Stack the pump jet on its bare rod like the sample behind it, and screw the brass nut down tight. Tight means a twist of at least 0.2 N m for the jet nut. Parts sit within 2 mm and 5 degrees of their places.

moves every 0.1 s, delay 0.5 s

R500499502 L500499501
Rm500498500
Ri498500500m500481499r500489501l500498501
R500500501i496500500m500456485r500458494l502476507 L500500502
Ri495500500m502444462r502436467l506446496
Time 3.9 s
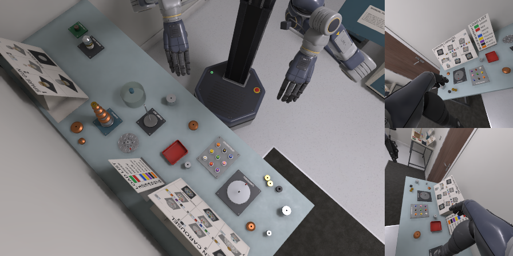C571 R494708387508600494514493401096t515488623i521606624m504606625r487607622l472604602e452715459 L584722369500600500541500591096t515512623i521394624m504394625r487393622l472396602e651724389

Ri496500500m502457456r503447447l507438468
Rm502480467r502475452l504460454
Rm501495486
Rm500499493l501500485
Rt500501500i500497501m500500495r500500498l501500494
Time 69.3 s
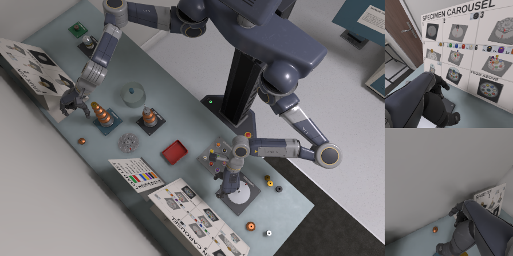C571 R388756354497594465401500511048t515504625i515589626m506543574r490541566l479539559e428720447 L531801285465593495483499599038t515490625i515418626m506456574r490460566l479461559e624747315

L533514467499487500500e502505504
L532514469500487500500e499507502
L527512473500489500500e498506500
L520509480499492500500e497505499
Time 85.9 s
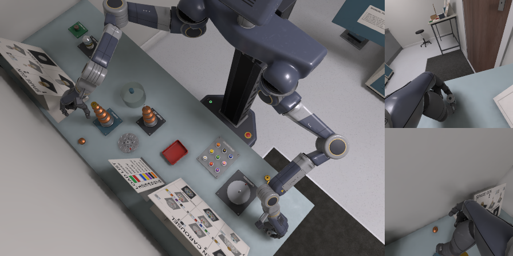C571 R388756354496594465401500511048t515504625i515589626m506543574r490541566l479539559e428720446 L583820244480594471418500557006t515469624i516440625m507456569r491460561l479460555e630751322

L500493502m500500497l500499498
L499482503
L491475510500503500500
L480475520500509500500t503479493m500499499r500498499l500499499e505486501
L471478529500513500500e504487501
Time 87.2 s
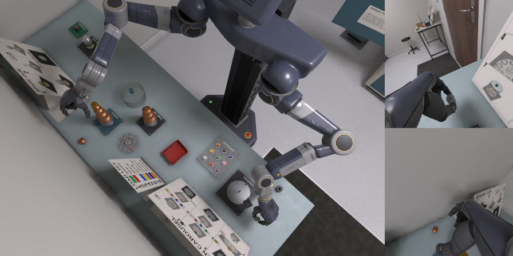C571 R388756354497594465401500511048t515504625i515589626m506543574r490541566l479539559e428720446 L565804261474594477435500576007t516469624i516439625m507455563r490458556l478458551e633743322

L465483534500515500500e482497482
L465484534500515501500e478496481
L465484535500515501500e474494479
L464484534500515500500e469496477
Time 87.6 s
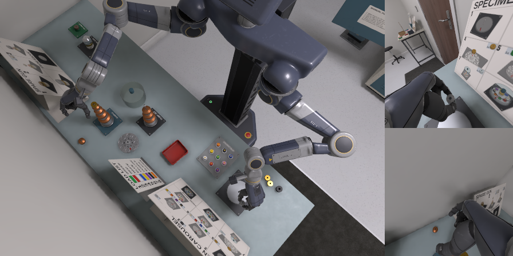C571 R388756354497594465401500511048t515504625i515589626m506543574r490541566l479539559e428720446 L549797277470594485455500589007t516469624i516439625m507455563r490458556l478458551e629740317

L464484534501515500500e464496478
L465484534501515500500e461495480
L465484535500515500500e457496481
L465484535500515500500e456495483
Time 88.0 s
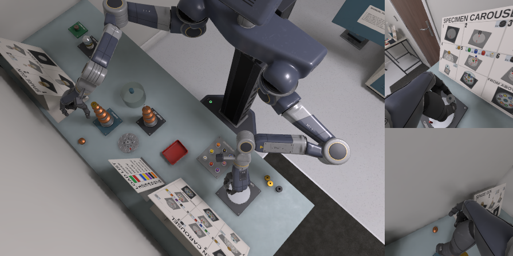C571 R388756354496594465401500511048t515504625i515589626m506543574r490541566l479539559e428720446 L533790292467594492476500597007t516469624i516439625m507455563r490458556l478458551e619738309

L465483534500515500500e455491486
L465483534500515500500e455492489
L465484534500515500500e453494494
L464484534500515501500e455492497
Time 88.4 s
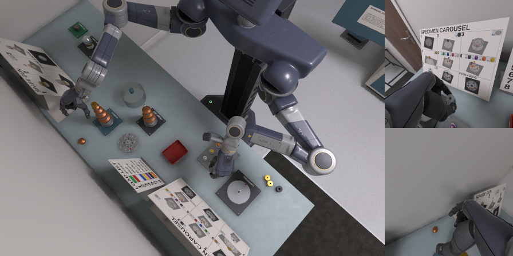C571 R388756354496594465401500511048t515504625i515589626m506543574r490541566l479539559e428720446 L517783308466594500499500600007t516469624i516439625m507455563r490458556l478458551e602736300

L465484534501515501500e456491501
Re500501499 L465484534501515500500e457492504
L464486535500515500500e458491506
L464487535500514501500e459494509
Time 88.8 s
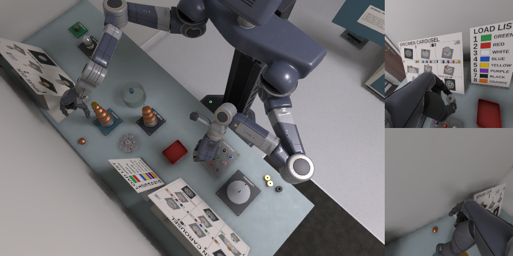C571 R388756354496594465401500511048t515504625i515589626m506543574r490541566l479539559e428720447 L501775323467594508523500597007t516469624i516439625m507455563r490458556l478458551e580732295

L464489535500514501500e462497510
L464492535500515501500e464498513
L464494535500516501500e467498514
L464496535500516500500e468499516
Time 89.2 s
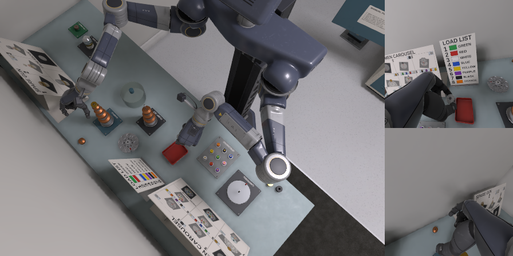C571 R388757354497594465401500511048t515504625i515589626m506543574r490541566l479539559e428720447 L484769339470594515545499590007t516469624i516439625m507455563r490458556l478458551e560728297

L465498533500515500500e470501517
L470500529501513501500e476504515
L477501523501510501500
L486502514500507501500
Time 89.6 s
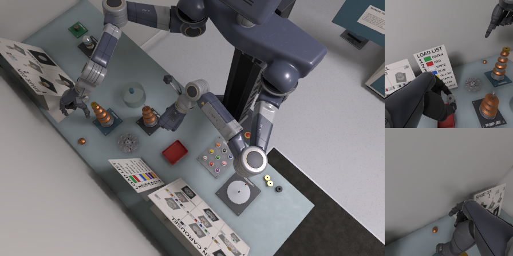C571 R388757354497594465401500511048t515504625i515589626m506543574r490541566l479539559e428720447 L468765355474594522564500577007t516469624i516439625m507455563r490458556l478458551e543726303

L495501505
hold
hold
hold
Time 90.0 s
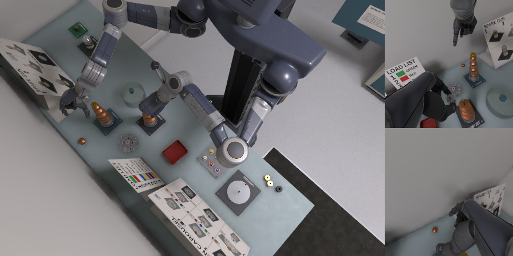C571 R388756354497594465401500511048t515504625i515589626m506543574r490541566l479539559e428720447 L453764369480594527579499562007t516469624i516439625m507455563r490458556l478458551e531726310

hold
hold
L503499500
L503499499
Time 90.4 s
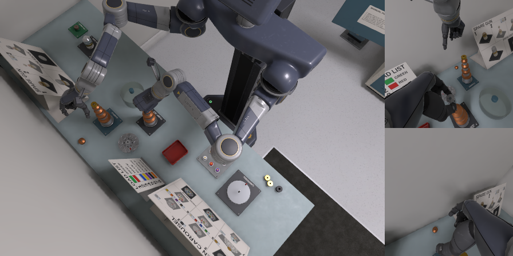C571 R388756354497594465401500511048t515504625i515589626m506543574r490541566l479539559e428720447 L450764371480594528581500558007t516469624i516439625m507455563r490458556l478458551e530727311

hold
hold
hold
L502505501
L503510501
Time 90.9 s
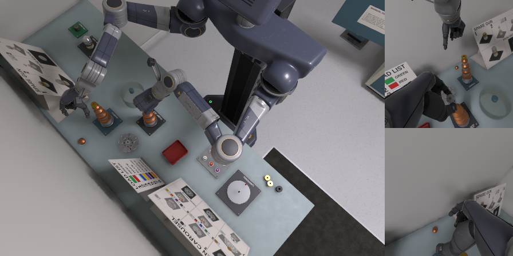C571 R388756354497594465401500511048t515504625i515589626m506543574r490541566l479539559e428720447 L450764371480594528581500558007t516469624i516439625m507455563r490458556l478458551e530727311

L503511501
L502511500
L502516500e501506498
L502521500
L502522501
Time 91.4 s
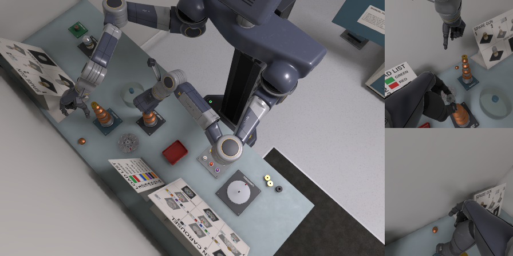C571 R388756354497594465401500511048t515504625i515589626m506543574r490541566l479539559e428720447 L450766371480594528581500558007t516469624i516439625m507455563r490458556l478458551e531728311

L502520501
L502512501
hold
hold
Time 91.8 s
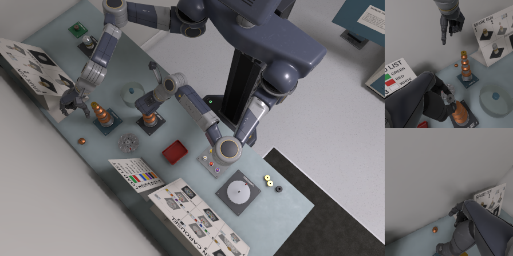C571 R388757354497594465401500511048t515504625i515589626m506543574r490541566l479539559e428720447 L451773371480594528581500558007t516469624i516439625m507455563r490458556l478458551e531732310

R496511495500505500500t500503500i500497500 Lt502484495i503516495
R490524489499510501500t500511500i500489500 L502499500t501495499i501506499
R486534485499512501500 Lt500501500i500500499
R484539484499513501500t500503500i500497500e501518469 L503497498t500503500i500499499
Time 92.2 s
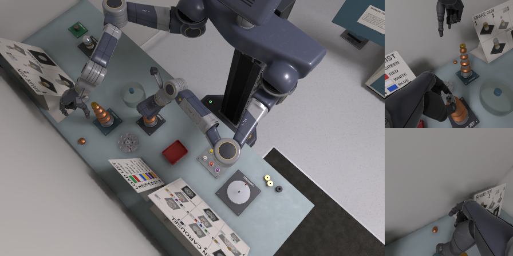C571 R388756354497594465401500511048t515504625i515589626m506543574r490541566l479539559e428720447 L451780371480594528581500558007t516469624i515439625m507455563r490458556l478458551e531735310

R485540484498515501500t499500500i500499500e503518466 L507492492t500503500i500497500
R487539485498517502500t499500500i500496500e506518464 L513486484t500504500i500497500
R490536488498517502500t500508499i500488499m500500498r500500499l500500498 L520482476500498500500t500512500i500488500m500501505r500500503l500502504e525491483
R493531491498517502500t500499500i499499500m500500501r500500501l501500500 L526479470500496500500t500514500i500486500m500502507r500501504l500501503e531490483
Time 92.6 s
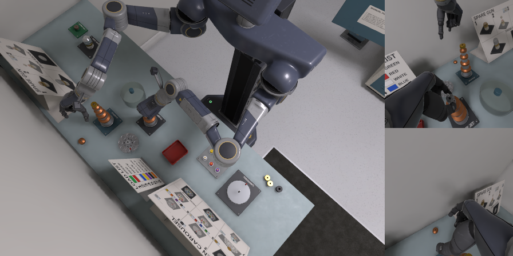C571 R385762352494594465402500518043t516507625i515586626m506543574r490541566l479539559e427723442 L451780371480594528581500558007t516469624i516438626m507455563r490458556l478458551e531735310

R496528494498518502500t500501500m500500501 L530480468500491500500m500501508r500502507l501502506e532491483
R499528497498517501500t500499500i500506500l500500501 L534484467500485500500m499500506r500500504l500501502e532490486
R499530502498514501500 L536485466500483500500m499500504r500500504l501502503e533490488
R497533505499511501500 L536486466500483500500i499499500m500500503r500500502l501501503e535492489
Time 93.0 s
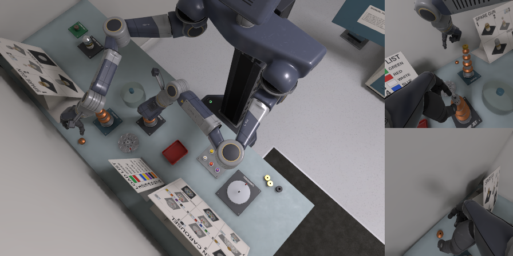C571 R377782344484593466410500543033t515512625i515578626m506543574r490541566l479539559e429733425 L454776366480594528581500559013t516473624i516435625m507455563r490458556l478458551e538732305

R494532508499506501500 L535486467500483500500m500500502r500500502l501500504e535492491
R491529511 L535486467500483499500r500500502l500500502
R490525512 L535486467500483499500l500500501
R492522510500500500500 L535485466500484500500r500501501e537495498
